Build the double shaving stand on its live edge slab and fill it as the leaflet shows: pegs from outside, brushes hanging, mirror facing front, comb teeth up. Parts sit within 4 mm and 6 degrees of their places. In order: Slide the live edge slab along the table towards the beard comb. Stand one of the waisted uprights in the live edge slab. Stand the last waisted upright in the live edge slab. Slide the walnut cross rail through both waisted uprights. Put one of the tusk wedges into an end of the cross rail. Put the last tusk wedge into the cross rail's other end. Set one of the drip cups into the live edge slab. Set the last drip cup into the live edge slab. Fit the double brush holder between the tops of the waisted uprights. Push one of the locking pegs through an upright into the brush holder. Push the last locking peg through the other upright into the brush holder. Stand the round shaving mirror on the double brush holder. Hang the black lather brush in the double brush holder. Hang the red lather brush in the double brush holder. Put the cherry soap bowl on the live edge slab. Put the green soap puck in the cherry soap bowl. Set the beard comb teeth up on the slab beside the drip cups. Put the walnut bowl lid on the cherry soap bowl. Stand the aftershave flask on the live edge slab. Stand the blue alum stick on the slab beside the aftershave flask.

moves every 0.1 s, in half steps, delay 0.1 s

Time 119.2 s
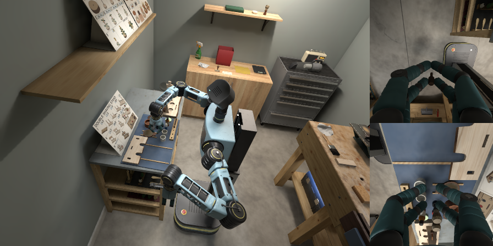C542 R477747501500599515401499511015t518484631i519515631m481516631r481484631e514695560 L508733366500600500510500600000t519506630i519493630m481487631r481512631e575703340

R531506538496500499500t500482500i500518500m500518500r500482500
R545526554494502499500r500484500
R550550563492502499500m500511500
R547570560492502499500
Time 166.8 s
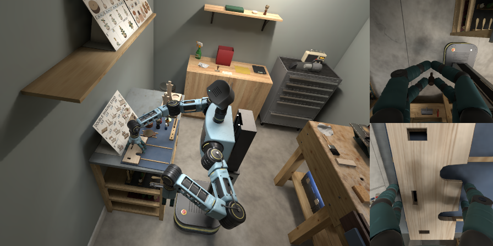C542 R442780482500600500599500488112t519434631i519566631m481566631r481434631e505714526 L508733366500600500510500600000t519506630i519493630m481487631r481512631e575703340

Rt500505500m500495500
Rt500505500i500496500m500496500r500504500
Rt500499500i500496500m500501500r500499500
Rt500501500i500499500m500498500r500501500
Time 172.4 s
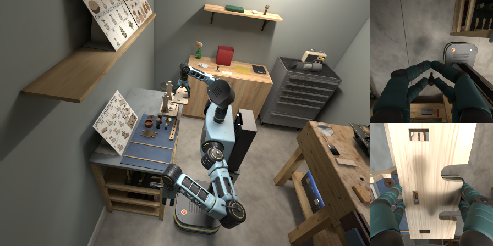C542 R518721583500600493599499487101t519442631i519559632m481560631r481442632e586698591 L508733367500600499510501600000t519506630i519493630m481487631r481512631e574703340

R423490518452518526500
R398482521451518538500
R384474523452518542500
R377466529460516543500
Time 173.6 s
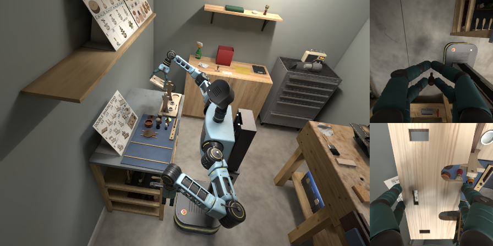C542 R470701594461589475592539494101t519442631i519559632m481560631r481442632e556690590 L508733367500600499510501600000t519506630i519493630m481487631r481512631e574703340

R557538527551490466500
R570566555537504460500
R571576572523512461500
R571576578513518463500
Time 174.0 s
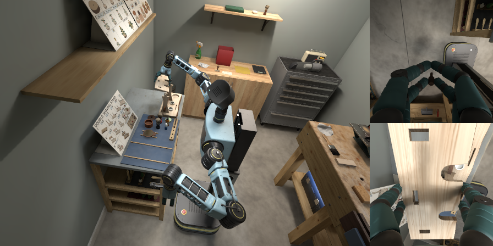C542 R479709600479598496598521504101t519442631i519559632m481560631r481442632e557690591 L508733367500600499510501600000t519506630i519493630m481487631r481512631e574703340

R567570575506522469500
R555558561501520474500r500536501
R541544546500516482500
R523526525
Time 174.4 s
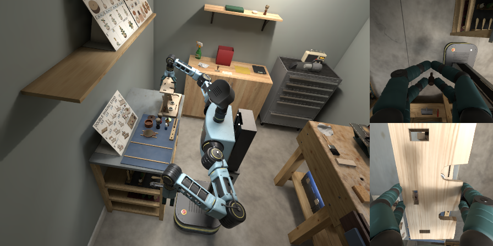C542 R490721613498600499600502492101t519442631i519559632m481560631r481442632e560693592 L508732367500600499510501600000t519506630i519493630m481487631r481512631e574703340

R511510509501504496500
R506500501
hold
hold
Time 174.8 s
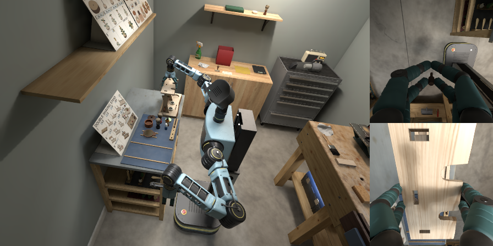C542 R492724615501600499599499489101t519442631i519559632m481560631r481442632e560693592 L508732367500600499510501600000t519506630i519493630m481487631r481512631e574703340

hold
hold
R502500498
R502504498502498498500
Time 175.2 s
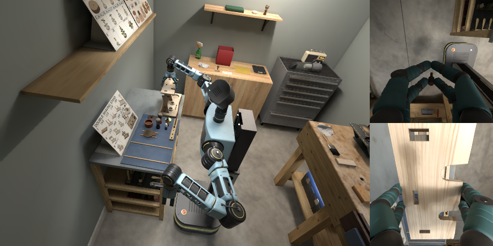C542 R492724615501600499599499489101t519442631i519559632m481560631r481442632e560693592 L508732367500600499510501600000t519506630i519493630m481487631r481512631e574703340

R502508498
R502510498
R502510498
R502510498
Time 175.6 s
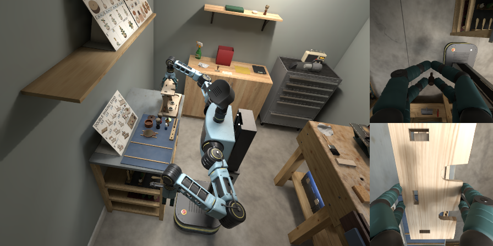C542 R492726615502600500600499490101t519442631i519559632m481560631r481442632e561694592 L508732367500600499510501600000t519506630i519493630m481487631r481512631e574703340

R502512498
R502512498500500500500
R502512500
R502510498
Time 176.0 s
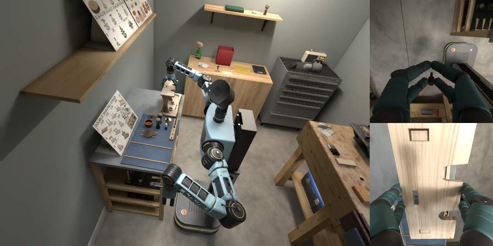C542 R492728615502600501599498490101t519442631i519559632m481560631r481442632e561694592 L508732367500600499510501600000t519506630i519493630m481487631r481512631e574703340

R502510498
R502510498
R502510498
R502512498
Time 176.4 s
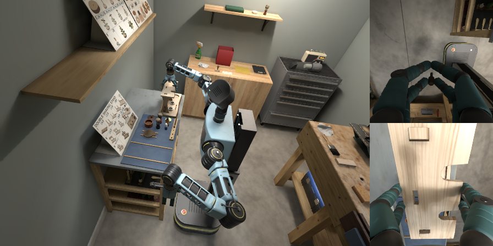C542 R492731615502600500599498490101t519442631i519559632m481560631r481442632e562695592 L508732367500600499510501600000t519506630i519493630m481487631r481512631e574703340

R502512498
R502512500
R502510500
R502506498
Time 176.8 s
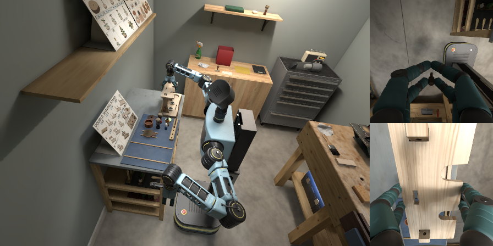C542 R492733615502600500599498490101t519442631i519559632m481560631r481442632e562695592 L508732367500600499510501600000t519506630i519493630m481487631r481512631e574703340

Rr500535501
hold
hold
R502498500
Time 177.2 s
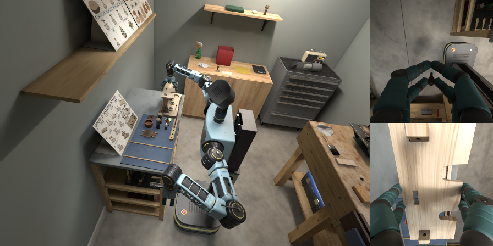C542 R492733615501600500599499490101t519442631i519559632m481560631r481442632e563695592 L508733367500600499510501600000t519506630i519493630m481487631r481512631e574703340

hold
hold
hold
hold
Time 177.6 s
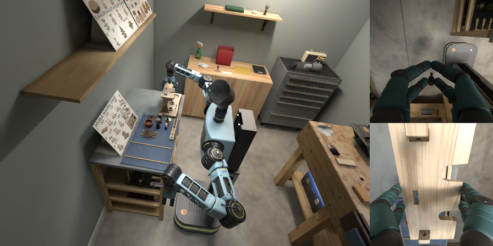C542 R492733615502600500599499490101t519442631i519559632m481560631r481442632e563695592 L508733367500600499510501600000t519506630i519493630m481487631r481512631e574703340

hold
R502500500t500514502i500476503m500476503r500519502
Rt500501500i500498500m500498500r500502500
Rt500498500i500502500m500502500r500498500
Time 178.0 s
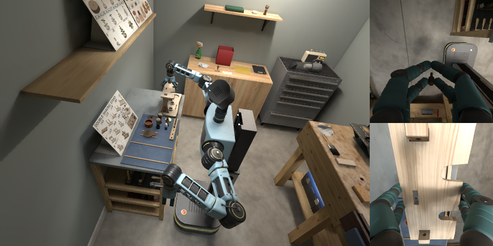C542 R492733615502600500599498490101t519442631i519559632m481560631r481441632e563695592 L508732367500600499510501600000t519506630i519493630m481487631r481512631e574703340

Rt500496500i500504500m500504500r500497500
Rt500494501i500503501m500504501r500496501
Rt500494500i500503500r500496500
Rt500497500m500501500r500497500
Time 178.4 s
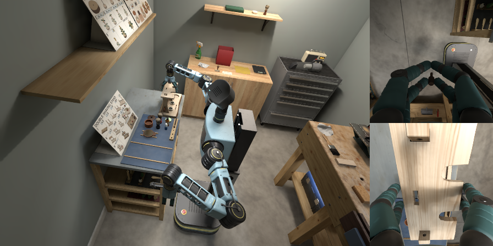C542 R492734615502600500599498490112t519435632i519564632m481566631r481436632e562695592 L508733367500600499510501600000t519506630i519493630m481487631r481512631e574703340

hold
R502488498
R502464498r500499500
R510440497500496502500i500501500
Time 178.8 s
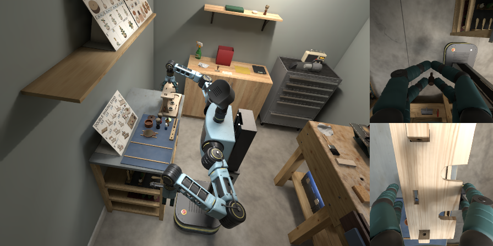C542 R492731615502600500599498490112t519434631i519565631m481566631r481434632e562695592 L508732367500600499510501600000t519506630i519493630m481487631r481512631e574703340

R529426496499488506500
R557426483499484510500
R589436465496484516500
R608456441494488517500
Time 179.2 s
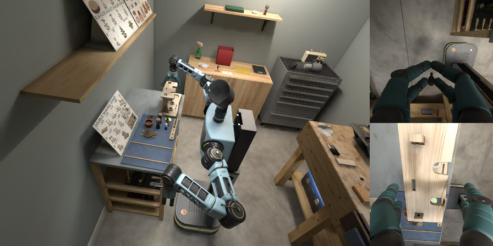C542 R498720613497600500600503497112t519434631i519566631m481566631r481434631e566694593 L508733367500600499510501600000t519506630i519493630m481487631r481512631e574703340

R611486418
R600514400494498503500
R583540388495498493500
R571556386497496490500e584496476 Le500498500
